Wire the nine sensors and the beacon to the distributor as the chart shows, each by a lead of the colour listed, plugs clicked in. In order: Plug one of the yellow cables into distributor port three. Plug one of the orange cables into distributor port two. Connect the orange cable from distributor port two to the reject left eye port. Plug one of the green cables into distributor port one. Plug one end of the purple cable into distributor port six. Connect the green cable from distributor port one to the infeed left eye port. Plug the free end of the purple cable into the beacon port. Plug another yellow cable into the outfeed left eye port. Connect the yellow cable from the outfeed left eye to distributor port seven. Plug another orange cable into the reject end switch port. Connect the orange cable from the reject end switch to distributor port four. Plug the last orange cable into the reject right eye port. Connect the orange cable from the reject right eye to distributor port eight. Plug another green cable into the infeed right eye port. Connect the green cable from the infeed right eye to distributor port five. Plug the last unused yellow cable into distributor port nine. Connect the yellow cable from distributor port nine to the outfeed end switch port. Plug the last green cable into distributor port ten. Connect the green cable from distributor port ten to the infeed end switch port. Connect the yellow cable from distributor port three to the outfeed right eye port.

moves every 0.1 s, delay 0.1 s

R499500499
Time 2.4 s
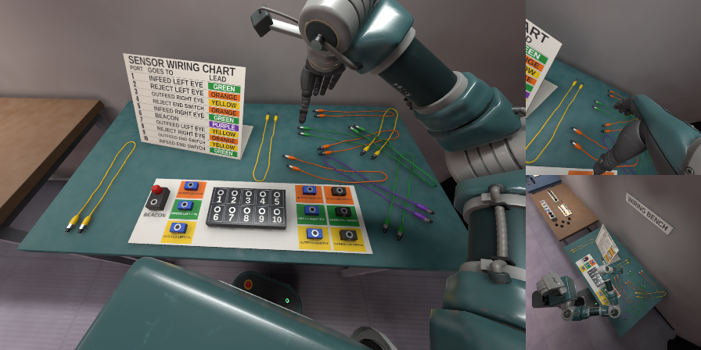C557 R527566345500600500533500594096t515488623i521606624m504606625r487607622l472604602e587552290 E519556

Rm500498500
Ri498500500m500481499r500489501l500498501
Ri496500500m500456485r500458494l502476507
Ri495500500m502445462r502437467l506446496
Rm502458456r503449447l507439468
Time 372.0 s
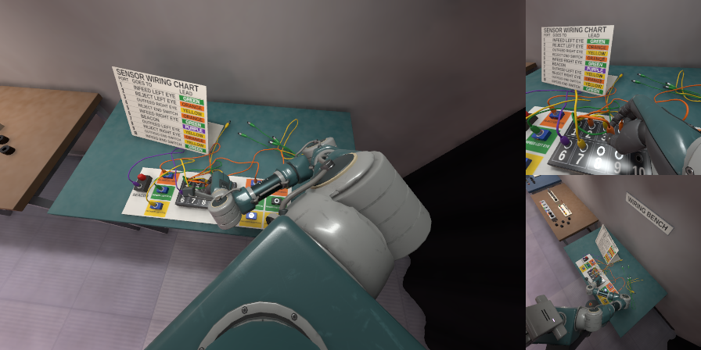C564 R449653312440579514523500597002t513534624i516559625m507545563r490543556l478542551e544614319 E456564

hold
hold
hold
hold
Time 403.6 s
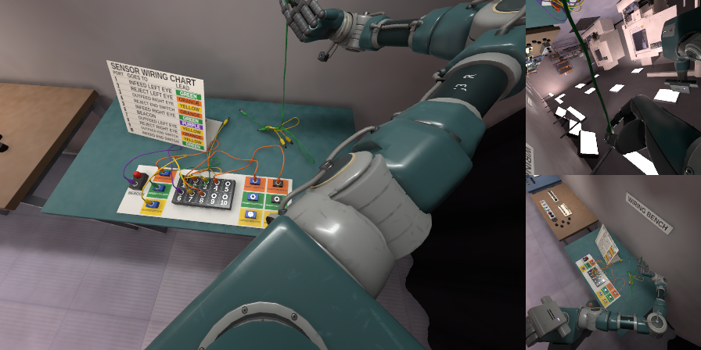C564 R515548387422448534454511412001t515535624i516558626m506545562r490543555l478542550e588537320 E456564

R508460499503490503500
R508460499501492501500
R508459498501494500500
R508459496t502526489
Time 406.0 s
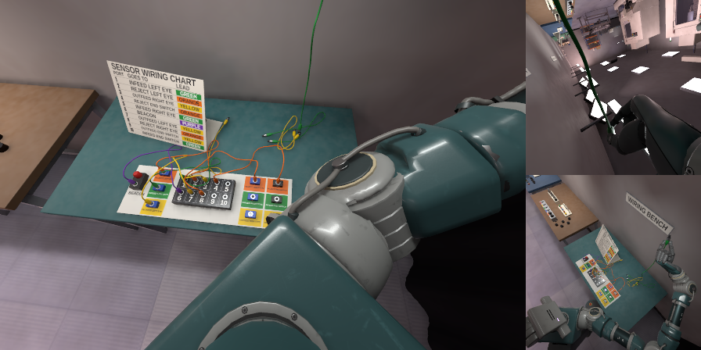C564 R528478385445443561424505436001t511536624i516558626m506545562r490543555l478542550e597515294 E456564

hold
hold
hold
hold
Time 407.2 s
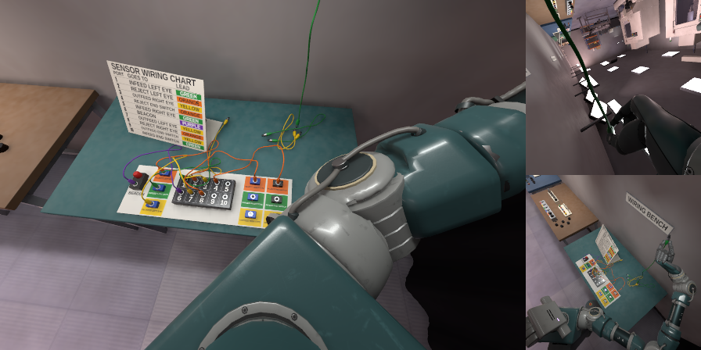C564 R527478385445443561424505436001t512536624i516558626m506545562r490543555l478542550e597515294 E456564

hold
hold
hold
hold
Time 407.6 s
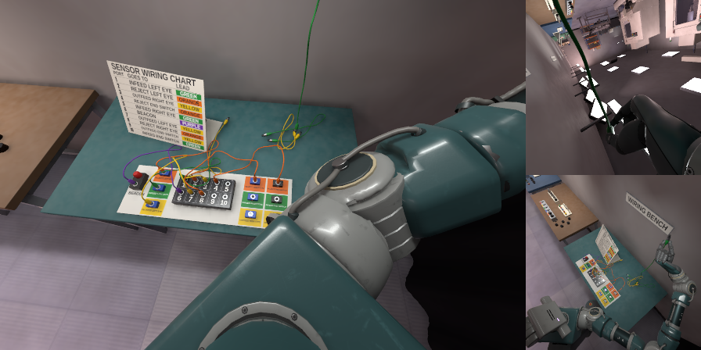C564 R527477385445443561424505436001t513535624i516558626m506545562r490543555l478542550e597515294 E456564

hold
hold
hold
hold
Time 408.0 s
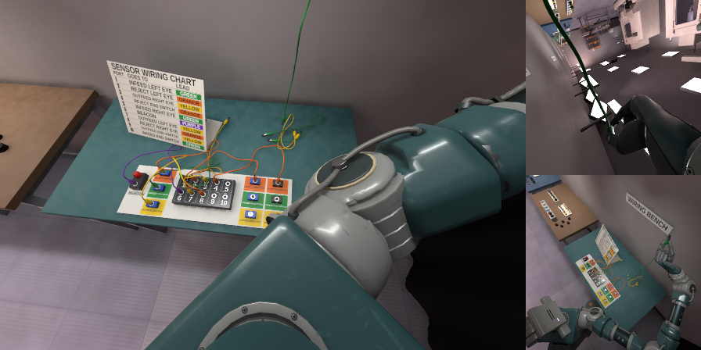C564 R527477385445443561424505436001t513535624i516558626m506545562r490543555l478542550e597515294 E456564

hold
hold
hold
hold
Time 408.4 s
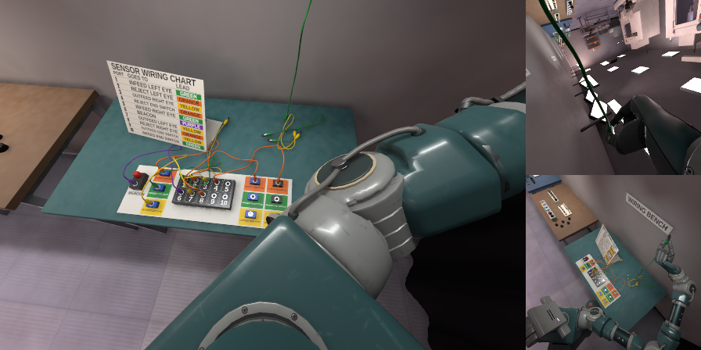C564 R527477385445443561424505436001t513535624i516558626m506545562r490543555l478542550e597515294 E456564

hold
hold
hold
hold
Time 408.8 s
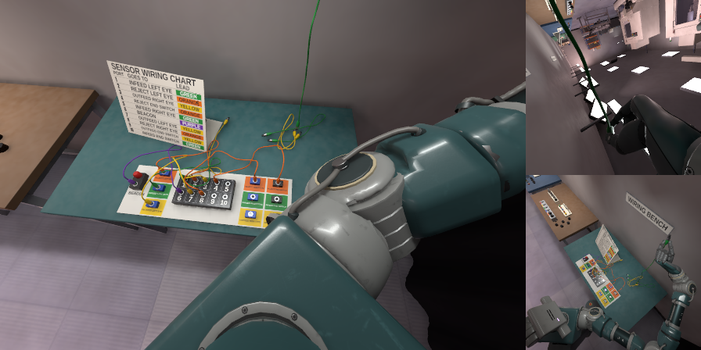C564 R527477385445443561424505436001t513535624i516558626m506545562r490543555l478542550e597515294 E456564

hold
hold
hold
hold
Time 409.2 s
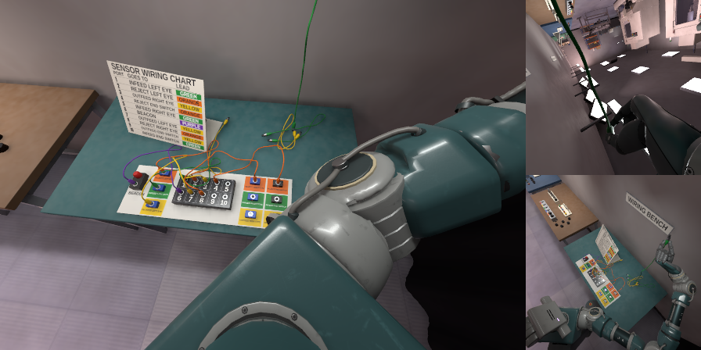C564 R527477385445443561424505436001t513535624i516558626m506545562r490543555l478542550e597515294 E456564

hold
hold
hold
hold
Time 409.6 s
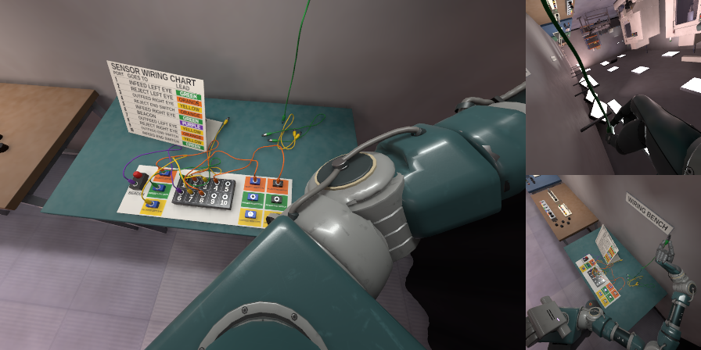C564 R527477385445443561424505436001t513535624i516558626m506545562r490543555l478542550e597515294 E456564

hold
hold
hold
hold
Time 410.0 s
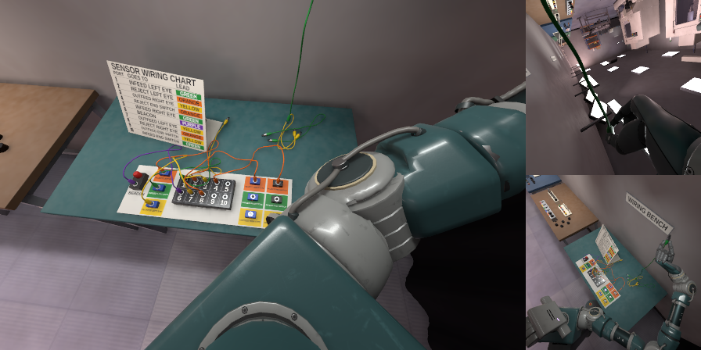C564 R527477385445443561424505436001t513535624i516558626m506545562r490543555l478542550e597515294 E456564

hold
hold
hold
hold
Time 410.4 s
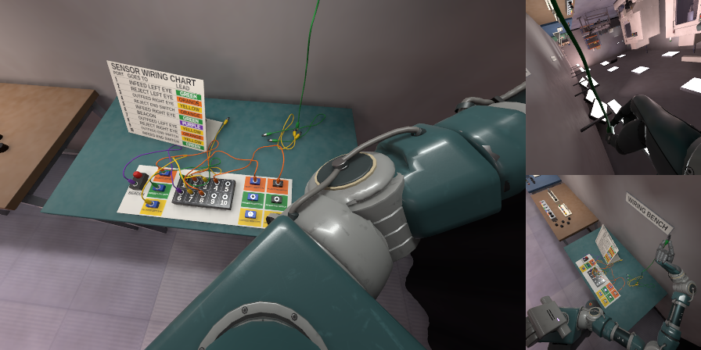C564 R527477385445443561424505436001t513535624i516558626m506545562r490543555l478542550e597515294 E456564

hold
hold
hold
hold
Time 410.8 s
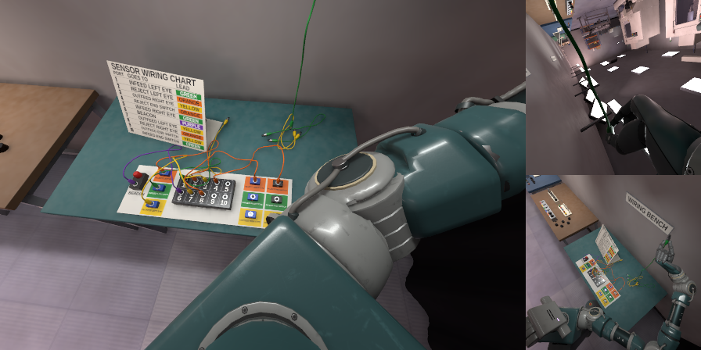C564 R527477385445443561424505436001t513535624i516558626m506545562r490543555l478542550e597515294 E456564

hold
hold
hold
hold
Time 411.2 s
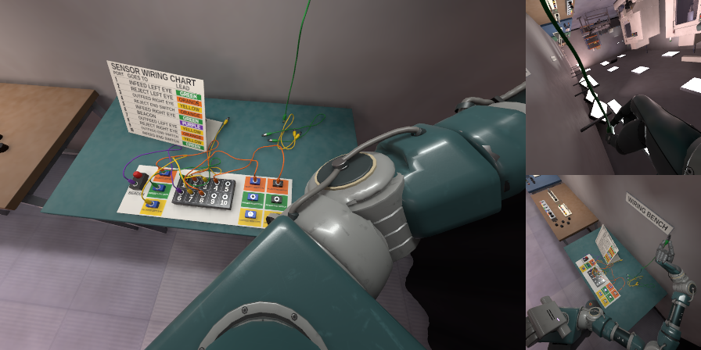C564 R527477385445443561424505436001t513535624i516558626m506545562r490543555l478542550e597515294 E456564

hold
hold
hold
hold
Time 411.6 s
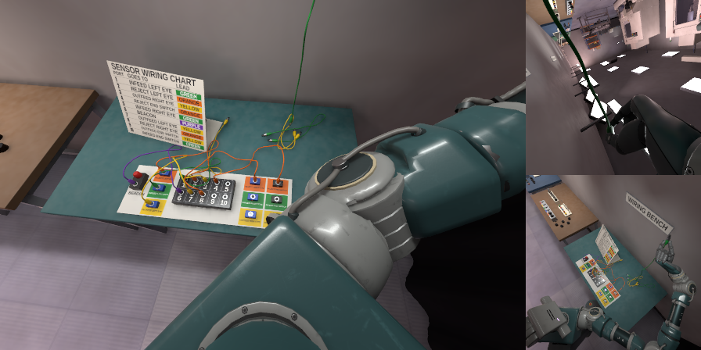C564 R527477385445443561424505436001t513535624i516558626m506545562r490543555l478542550e597515294 E456564

hold
hold
hold
hold
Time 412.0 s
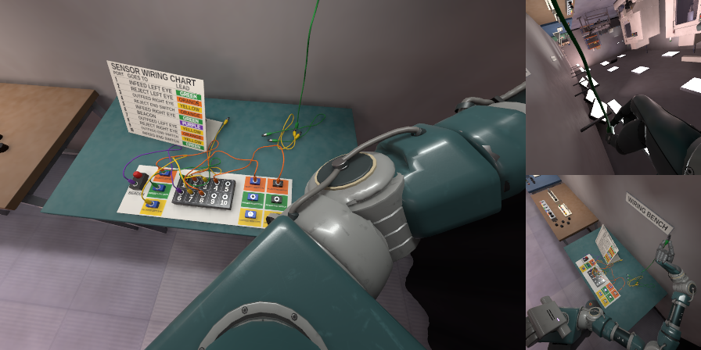C564 R527477385445443561424505436001t513535624i516558626m506545562r490543555l478542550e597515294 E456564

hold
hold
hold
hold
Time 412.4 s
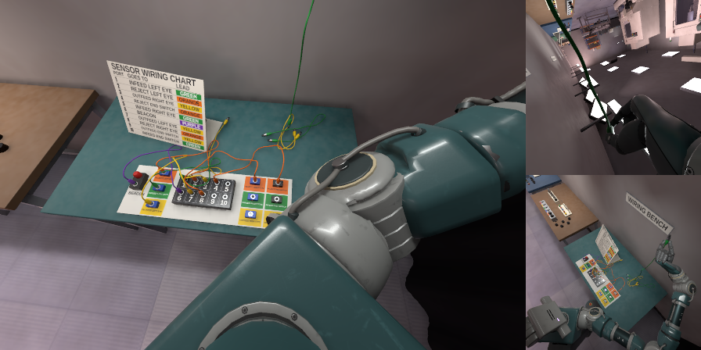C564 R527477385445443561424505436001t513535624i516558626m506545562r490543555l478542550e597515294 E456564

hold
hold
hold
hold
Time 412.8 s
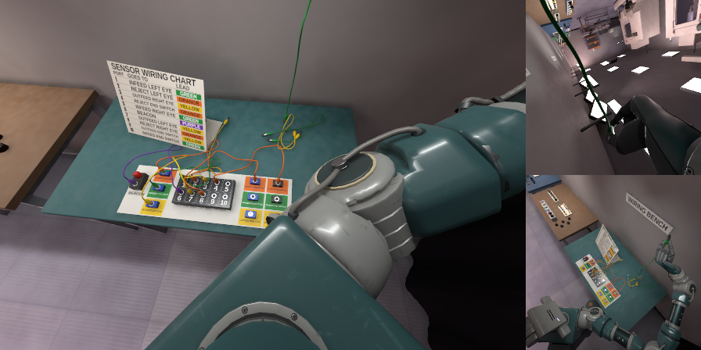C564 R527477385445443561424505436001t513535624i516558626m506545562r490543555l478542550e597515294 E456564

hold
hold
hold
hold
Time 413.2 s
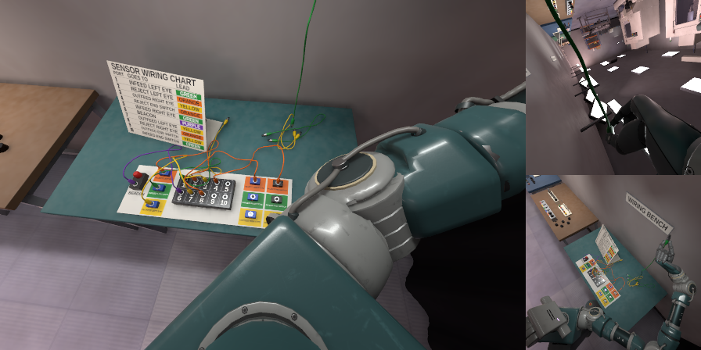C564 R527477385445443561424505436001t513535624i516558626m506545562r490543555l478542550e597515294 E456564

hold
hold
hold
hold
